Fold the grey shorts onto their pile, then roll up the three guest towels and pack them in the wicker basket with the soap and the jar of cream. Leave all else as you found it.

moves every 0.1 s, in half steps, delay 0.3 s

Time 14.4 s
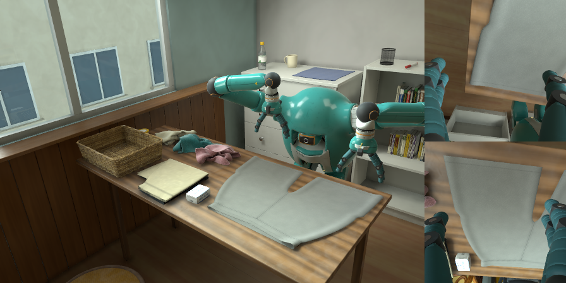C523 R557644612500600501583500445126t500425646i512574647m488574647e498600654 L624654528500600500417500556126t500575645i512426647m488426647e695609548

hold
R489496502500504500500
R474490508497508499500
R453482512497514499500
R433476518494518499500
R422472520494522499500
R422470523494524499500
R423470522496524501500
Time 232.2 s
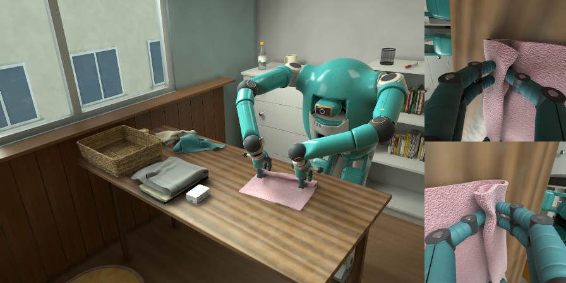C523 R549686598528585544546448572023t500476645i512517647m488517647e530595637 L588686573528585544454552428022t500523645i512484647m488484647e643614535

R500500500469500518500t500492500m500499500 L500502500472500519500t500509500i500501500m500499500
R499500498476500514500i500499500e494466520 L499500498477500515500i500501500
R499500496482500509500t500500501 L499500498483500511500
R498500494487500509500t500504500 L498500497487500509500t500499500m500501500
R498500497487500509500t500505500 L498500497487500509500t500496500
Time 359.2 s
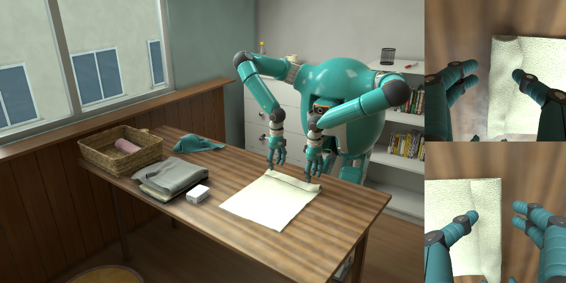C523 R561680600499600498567502574045t500469646i512531647m488531647e530569645 L593679568499600498433498426044t500531645i512470647m488469646e648583535

R499522498493500504500 L500524500496500505500
R500526500 L501526502i500499500m500499500
R501528502 L500526500
R500524500 L499522498
R499518498 L500518500
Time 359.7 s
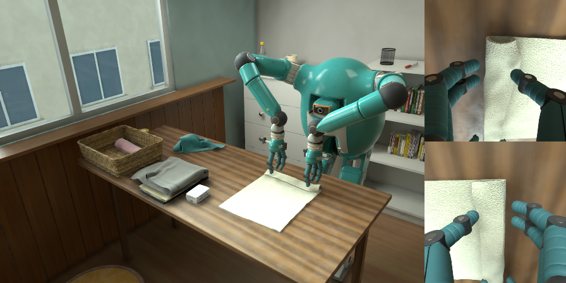C523 R560685600494600494567508574044t500469646i512530647m488530647e531571641 L592685568495600494433492426042t500530645i512471647m488471646e647586535

R500510500
hold
hold
R500506500t500505500i500496500m500496500 L499504498498500501500t500496500i500504500m500504500
R499506498t500506500i500495500m500495500 L498504497i500505500
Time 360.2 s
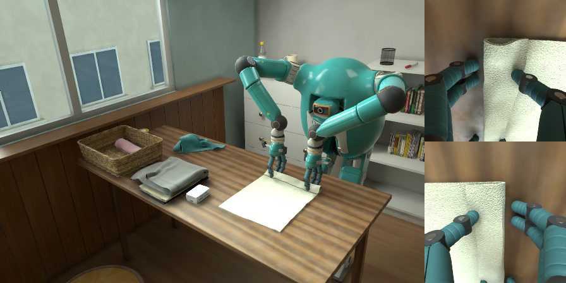C523 R560689600494600494567508574043t500469646i512529647m488530646e531574640 L592688568494600494433492426043t500531645i512471647m488470646e646588535

R498506497 L499504496497500499500t500496500m500504500
R495506496498500501500t500506499i500495500m500495500 L498504494t500496500i500505500m500504500
Rt500506499i500495500m500496500 L497504495498500501500t500496500i500505500m500504500
R496506498498500501500t500505500m500496500 Lt500496500i500505500m500504500
R496506498498500504500t500505500i500496500m500496500 L499504496498500501500t500496500i500504500m500504500
R496506498t500505500i500496500m500496500 L498504497498500501500t500496500i500504500m500504500
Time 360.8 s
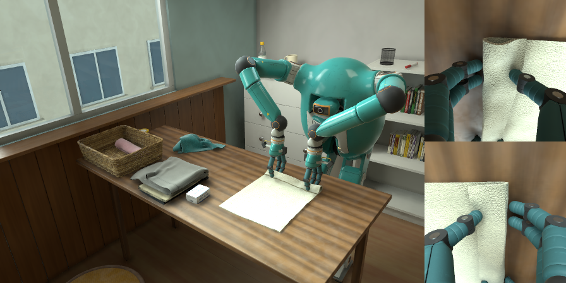C523 R560689599494600493567509574033t500475645i512526646m488524646e531574640 L591688567494600493433490426033t500526645i512476646m488475646e646589535

R496506498497500502500t500505500m500496501 L498504497498500501500t500496500i500504500m500504500
R495506496t500505500i500496501m500496501 L498504497498500501500t500496500i500504500m500504500
R496504498498500501500t500505500i500496501m500496501 L499504496497500502500t500496500i500504500m500504500
R496506498498500504500t500506499i500496500m500495500 Lt500496500i500504500m500504500
R496506498t500506500i500495500m500494500 L498504497498500501500t500496500i500504500m500504500
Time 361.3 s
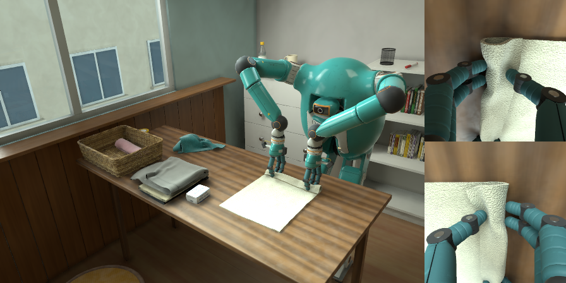C523 R560689599492599491567512573022t500481646i512520646m488519646e531574640 L590688566492599491433488427023t500522645i512482646m488481646e646589535

R496506498497500502500t500506500i500495500 L498504497497500502500t500495500i500504500m500504500
R496506498495500503500t500505500i500495500m500495500 L499504498497500502500i500504500m500504500
R496506498496500505500t500501499i500495500m500494500 L501504497497500502500t500495500i500504500m500504500
R496506498496500505500i500495500 L501504497496500505500t500495500i500505500m500504500
R496506498496500505500i500494500m500494500 L499504498496500505500t500500499i500505500m500504500
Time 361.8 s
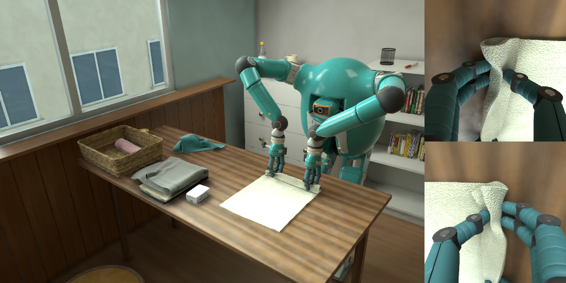C523 R559689598490599489566515573011t500487646i512515647m488514647e531574640 L590688566490599488433484427014t500517645i512487646m488486646e645589535

R496506498497500502500i500494500m500494500 L499504498t500501500i500506500m500505500
R496506498498500501500t500501500i500494500m500494500 Li500506500m500505500e495496503
Rt500501500i500494500m500493500 Li500506500m500505500
Ri500493499m500493499 Li500507500m500506500
Ri500493499m500493499 Li500507499m500506499
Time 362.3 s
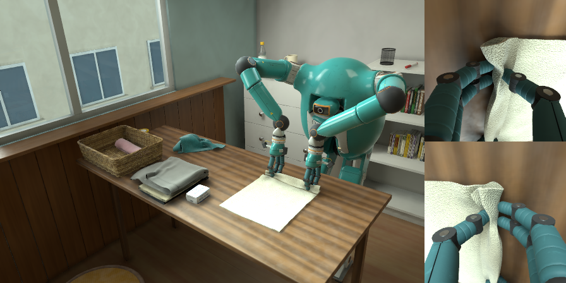C523 R559689597487598485566519573007t500485646i512510647m488509647e531575639 L590688565487598485434480428009t500517646i512492647m488491647e645588535

Ri500493499 Lm500507499
Rt500507497i500495497m500494497 Lt500494498i500506497m500505498
Rt500512496i500493496m500491496 Lt500489496i500508495m500507496
Rt500515494i500490495m500489494 Lt500486495i500511495m500509495
Rm500489495
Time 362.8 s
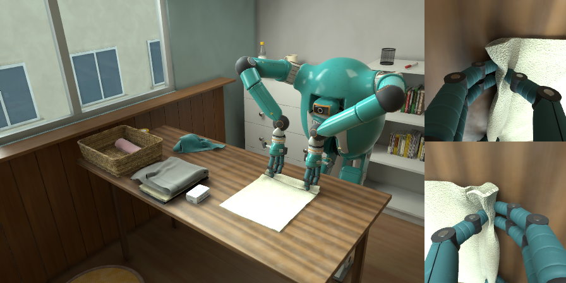C523 R559689597487598485566520573005t500483647i512505648m488504648e531575639 L589688565486598485434480428006t500518646i512496648m488495648e645588535

R497502499 L502502499
R498492501 L502492499
R499484503 L504484502
R512484514503502498500 L515484516502500496500i500510495
R524490530507502496500 L527490530504500495500
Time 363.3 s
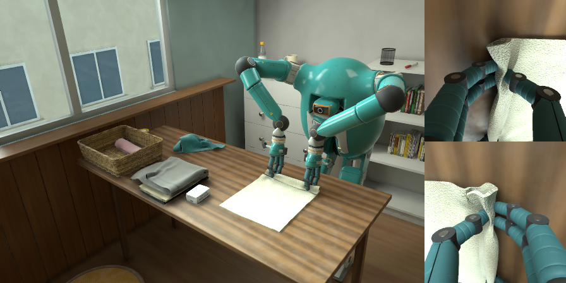C523 R558689597487598485566520573003t500485646i512505647m488504648e531574639 L589688565486598485434480428003t500517645i512496648m488496647e645588535

R531494537507500496500e504488499 L531492537506500494500
R531494537506500494500 L532494538506500494500
R531496537506500494500 L535496539507500493500e500494500
R530494535508500495500 L535496539507498493500e502494499
R530494535508500495500 L532494538507500493500e500496500
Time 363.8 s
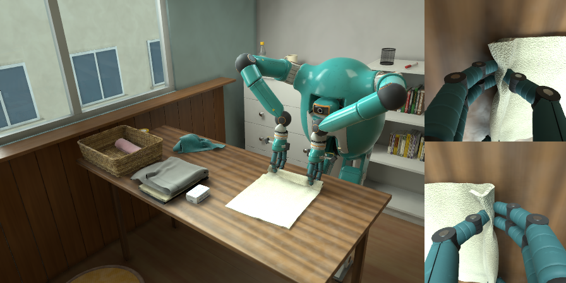C523 R565686605490599490567514573003t500485646i512505647m488504648e532571641 L596685572491599489433485427003t500516645i512497648m488496647e646586535

R528496532507500493500 L530494535509500492500e500498500
R514496517516500487500 L517496518515500486500e505498497
R497494499525500479500 L499494498523500480500e509500496
R490494488530500476500 L488494486528500477500
R488496486528500474500 L487496487530498476500
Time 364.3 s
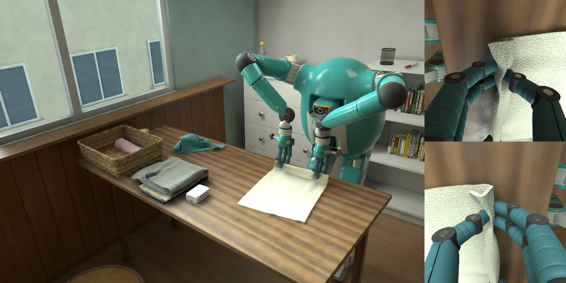C523 R572684613497600498567503574002t500485646i512505647m488504648e532570641 L604683581499600497433497426003t500516645i512496648m488495647e647585535

R490494488527500475500 L488494486528498477500
R489494490525500476500 L488492486526500478500
R489494490525500479500 L488492486525500479500
R490494488525500479500 L490494488523500477500
R490494488525500479500e502540484 L490494488523500477500
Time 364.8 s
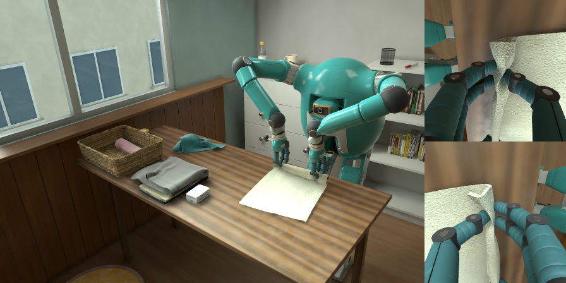C523 R569682610520595522564470570002t500486645i512506647m488505648e527577644 L602681579521595522436530429002t500515645i512496648m488495647e648589534

R488496489526500478500e507542481 L488496486525500479500
R486500485526500478500e511550476 L485500484525500479500
R483504482526500478500e515558471 L482504480525500476500
R482508480526502478500e521564467 L483508478525500476500
R481506479525502479500e527560465 L481506479525500479500
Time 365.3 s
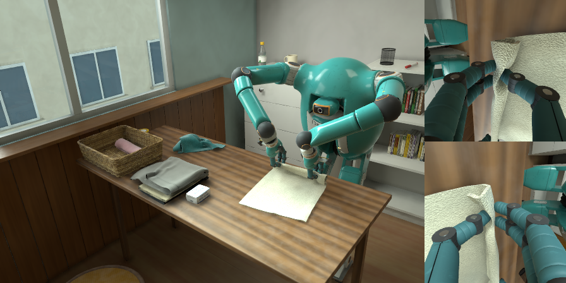C523 R567680607538582543555442560002t500486645i512506648m488505648e528589640 L599679575539582542445558439002t500514644i512495648m488494648e642598536

R483506482 L483508482512500490500
R486512485500500500500 L487512484500500500500
R486510485492500505500 L488508482492500505500
R488512486493500507500 L488512486492500505500
L492510491
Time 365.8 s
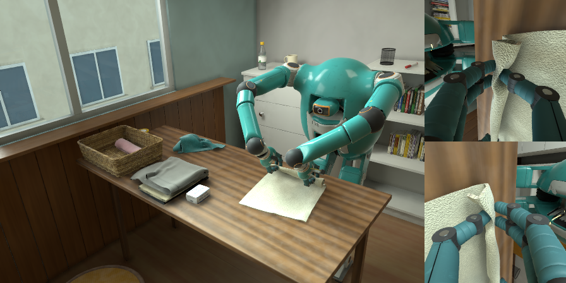C523 R562682602549569554547427550002t500486645i512506648m488505648e532601634 L594681571549568554454573449002t500513644i512495648m488494648e634609542

R496502498 L497504495498500501500
hold
hold
R504502502488498510500i500490495
R507502503475498521500t500505498i500498497m500497497
R503498501470498524500t500492500i500513499m500514499e480438525
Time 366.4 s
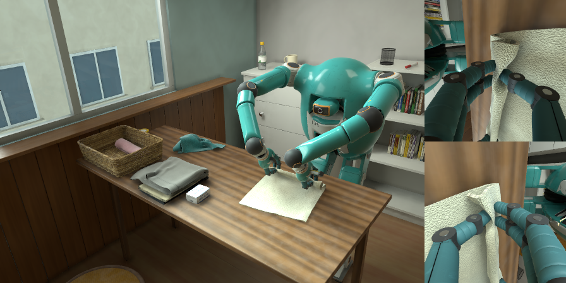C523 R560683600547572551549430552002t500486645i512506648m488505648e533602633 L593683569547572551452570447002t500514644i512495648m488494648e633609543

R498500497470500524500t500483500i500523499m500522498
R497500495470500524500t500481501i500524500m500525499
R498500497472500523500t500488500i500516500m500517499
R499500498474500522500t500495500i500506500m500508500e500450512
R501500497475500521500t500499500
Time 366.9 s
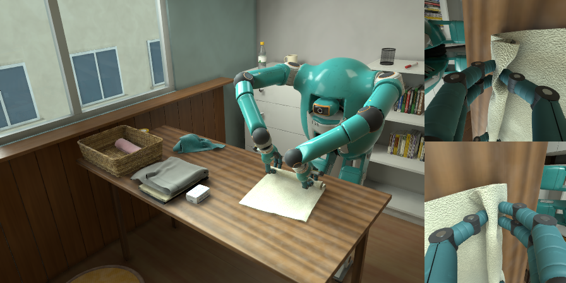C523 R561684600531589534560454566027t500476645i512521647m488519647e528588640 L593683569547572551452570447002t500514644i512495648m488494648e633609543

R499500496477500520500
R498502497480500518500
R498498497483500514500
R498494497484500513500e512468500
R496490498488500510500
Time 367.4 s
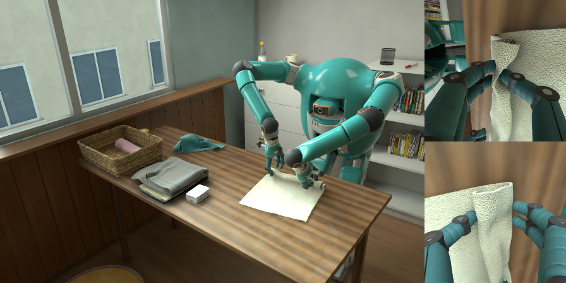C523 R560685599512598513566483573046t500468645i512531647m488531647e529577641 L593683569547572551452570447002t500514644i512495648m488494648e633609543

R498490497491500508500
R498492497493500507500
R498488497
R502484503497500502500
R507482510498500501500
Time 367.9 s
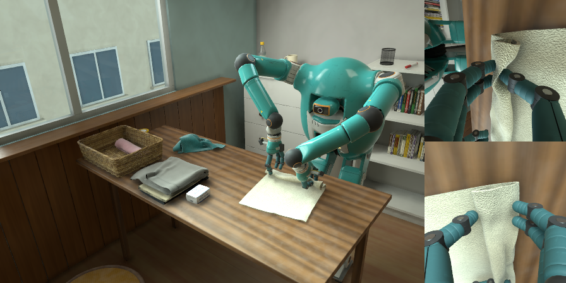C523 R559683598502600501567498574046t500468645i512531647m488531647e532570641 L593683569547572551452570447002t500514644i512495648m488494648e633609543

R512486514e508480502
R517496518e506490498
R520500520e498498504
R520502523e488508510
R512498514e491508508
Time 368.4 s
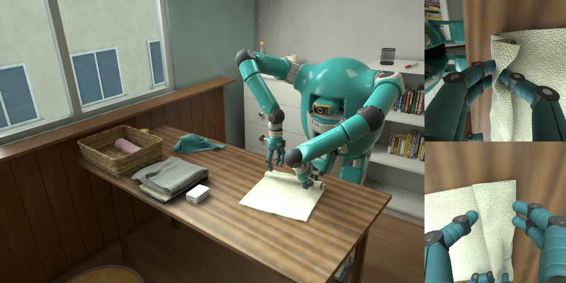C523 R560679599500600499567501574046t500468645i512531647m488531647e533566642 L593683569547572551452570447002t500514644i512495648m488494648e633608543

L501502502500500500500
hold
hold
hold
R503504501t500501500i500499500
